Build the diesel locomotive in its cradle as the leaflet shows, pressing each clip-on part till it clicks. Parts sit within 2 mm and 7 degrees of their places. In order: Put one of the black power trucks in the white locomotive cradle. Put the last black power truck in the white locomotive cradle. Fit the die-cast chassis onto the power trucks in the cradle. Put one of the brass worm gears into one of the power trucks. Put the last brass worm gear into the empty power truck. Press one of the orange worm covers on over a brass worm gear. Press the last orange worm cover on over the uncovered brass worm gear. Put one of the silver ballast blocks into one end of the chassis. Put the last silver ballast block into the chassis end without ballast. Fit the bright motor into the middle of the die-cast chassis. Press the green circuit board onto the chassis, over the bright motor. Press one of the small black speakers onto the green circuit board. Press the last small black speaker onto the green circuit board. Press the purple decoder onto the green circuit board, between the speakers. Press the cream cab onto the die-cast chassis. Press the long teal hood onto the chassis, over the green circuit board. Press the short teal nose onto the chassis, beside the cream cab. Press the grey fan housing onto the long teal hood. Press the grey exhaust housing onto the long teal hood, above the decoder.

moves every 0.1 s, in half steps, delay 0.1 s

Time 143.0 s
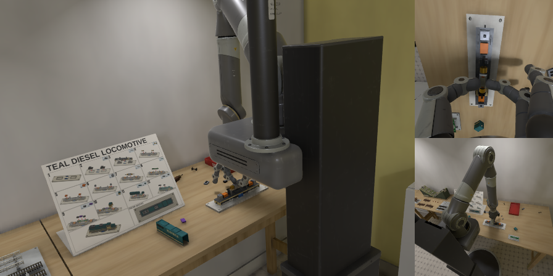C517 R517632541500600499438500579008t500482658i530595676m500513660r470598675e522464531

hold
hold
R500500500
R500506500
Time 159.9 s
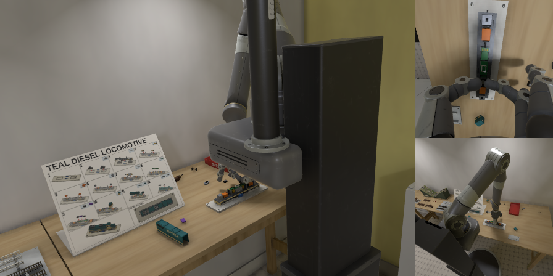C517 R521631545502600497438503578004t500484658i530597676m500511661r470598675e546467535

R500512500
R500512500
R500512500
R500516500
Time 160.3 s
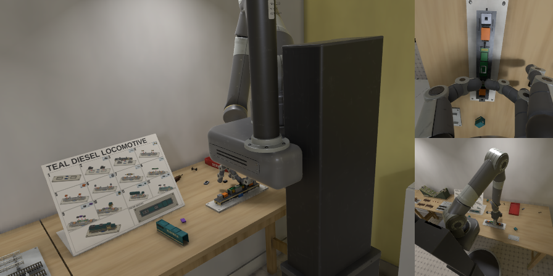C517 R522632545502600498439502579005t500484658i530597676m500511660r470598675e543467536

hold
hold
R498506500
R498502500
R500502500
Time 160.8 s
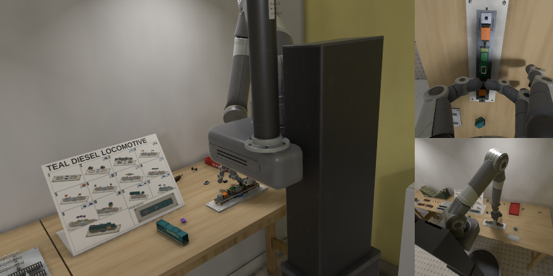C517 R522633545502600498439503579005t500483657i530597676m500512659r470598675e542468536

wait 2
R500500500t500503499m500494498
Rt500500499m500499500
R500498500t500498500m500502500
Rt500497500m500503500
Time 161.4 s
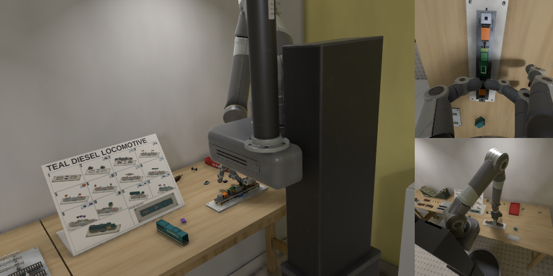C517 R522632545502600498439503579005t500483658i530597676m500511660r470598675e543467536

R500496500t500496500m500505500
R500492500t500494500i500513492m500509500r500513492
R500482500i500517490r500519488
R498474504i500516490r500519487
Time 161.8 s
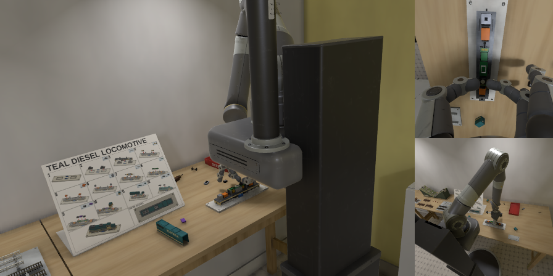C517 R522631545502600498439503579014t500479658i530599674m500516660r470601674e544467535

R491476517i500515489r500513491
R483484537500500502500i500511491r500509493
R472496562i500509493e531522514
R465508580502500500500r500503497e520540525
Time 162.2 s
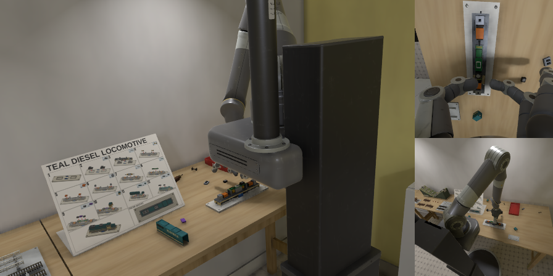C517 R520626549501600498439502579022t500476657i530620661m500521660r470621660e549465534

R458522591502500500500e508554537
R453532595502500502500
R460542583
R472546564504500500500
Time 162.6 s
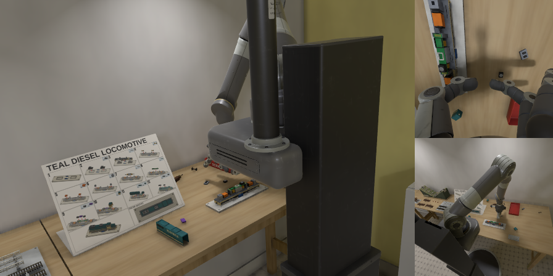C517 R510631568501600499439501579022t500476658i530625657m500521660r470624657e551476541

R483542537
R493534516
R500518504
R500506500
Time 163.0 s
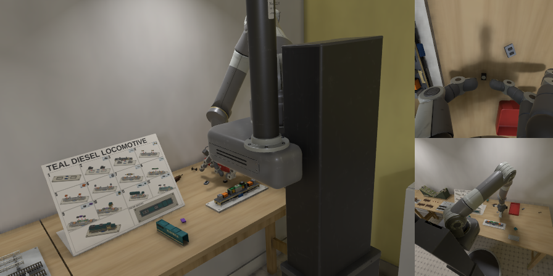C517 R506640578501600500439501579022t500476658i530625657m500521660r470624657e548487547

R500500500
hold
R500500500t500504500m500496500
R500508500t500505500m500495500
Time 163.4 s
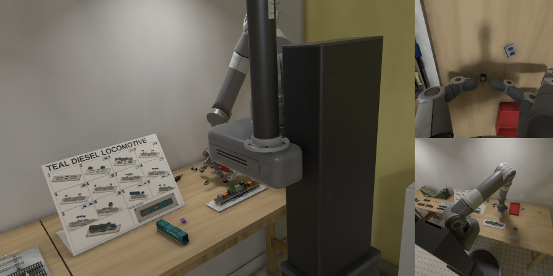C517 R506640578501600500439500579022t500476658i530625657m500521660r470624657e547487547

R500518500t500505500m500495500
R500518500t500504500m500495500
R500510500t500503500m500495500
R500504500t500503500m500495500
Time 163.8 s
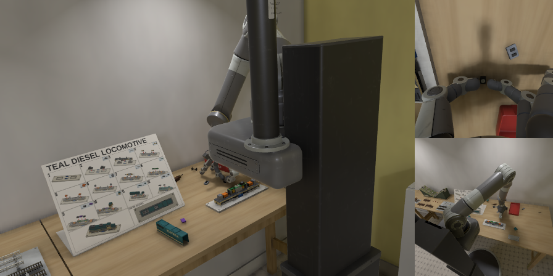C517 R506643578501600500439500579012t500481658i530625657m500516660r470624657e546489548

Rt500504500m500495500
Rt500504500m500495500
Rt500500499m500499499
Rt500502498i500499501m500495497r500498502
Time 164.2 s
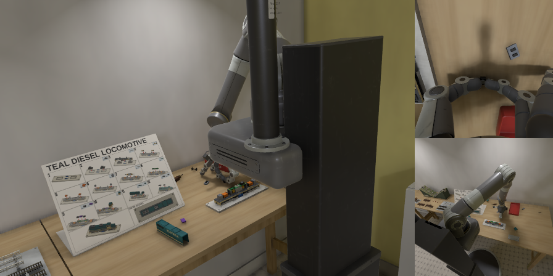C517 R506644578501600500439500579005t500483659i530625657m500512661r470624657e546489548

Ri500496503m500495496r500493506
Rt500504498i500494505m500494497r500493506
Ri500494505r500492506
Rt500505498i500492506m500493497r500492506
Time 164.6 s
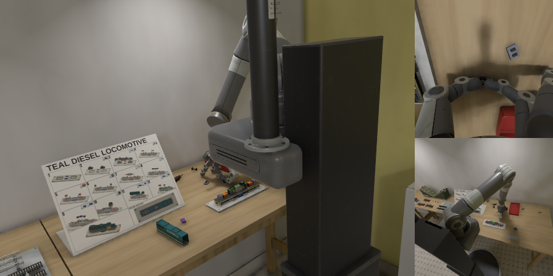C517 R506644578501600500439500579005t500483658i530620661m500511660r470619662e546490548

Rt500505497i500492506m500492496r500492506
R500498498t500506497i500492506m500491496r500492505
R502486496i500492505m500490495r500492505
R503470492t500507496i500492505r500492505
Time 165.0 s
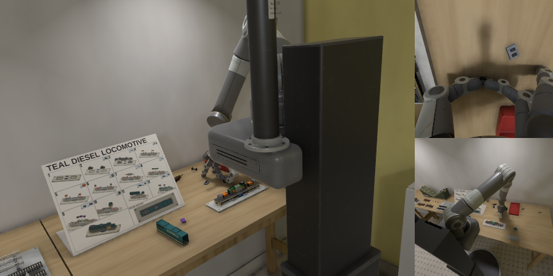C517 R506644578500600501439500579005t500483658i530613667m500511660r470611667e546489548

R504454472i500494504r500492505e515460481
R506446446498500500500i500493504r500493504e512440471
R512448417e496430464
R511454395498500498500e485428459
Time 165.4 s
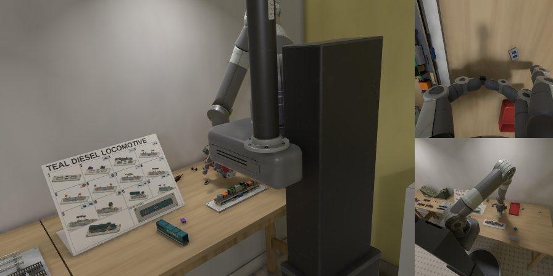C517 R507635571500600500439500579004t500483658i530604672m500511660r470601674e548480543

R514466387i500497501r500497501e473436460
R513478391496500498500e462448465
R510492408i500497501r500497501e458466475
R509506430i500496501r500497501e455484485
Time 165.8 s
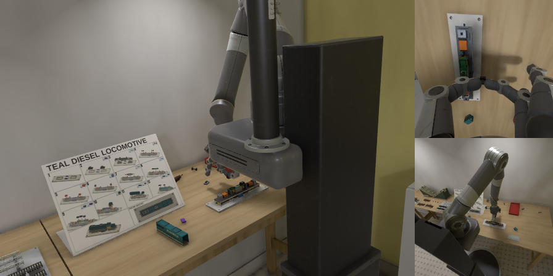C517 R510626548501600500439501579004t500483658i530598675m500511660r470597675e542465534

R505518456
R503524478498500498500
R503518492
hold
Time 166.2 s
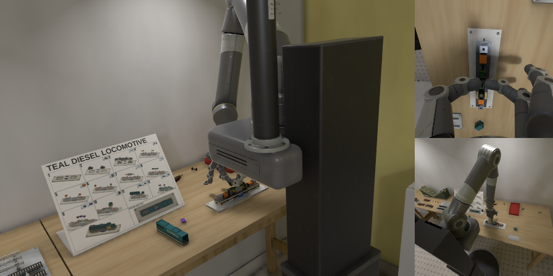C517 R511629537502600499439502579004t500483658i530594676m500511660r470594676e532464532

R498500500
hold
hold
hold
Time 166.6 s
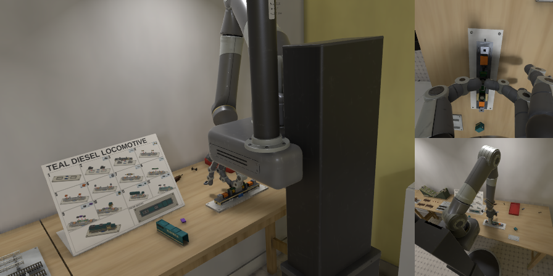C517 R511630537502600499439503579004t500483658i530594676m500511660r470594676e531465533

R502504500
R502510500
R500512500500500502500
R500512500
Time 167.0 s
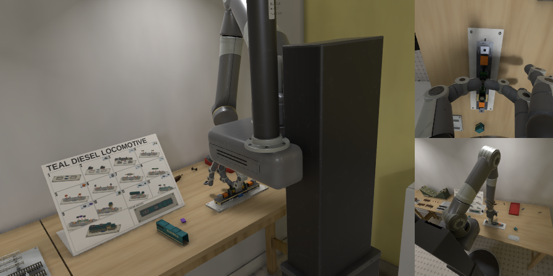C517 R512631537502600498439503579004t500483658i530594676m500511660r470594676e530466533

R500512500
R500514500
R500514502
hold
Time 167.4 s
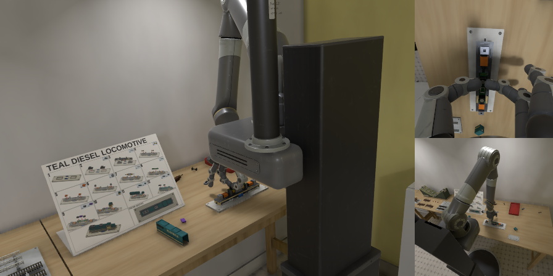C517 R512633537501600499439502579005t500483657i530594676m500512659r470594676e528466534

R500506500
R500502500
R500500500
hold
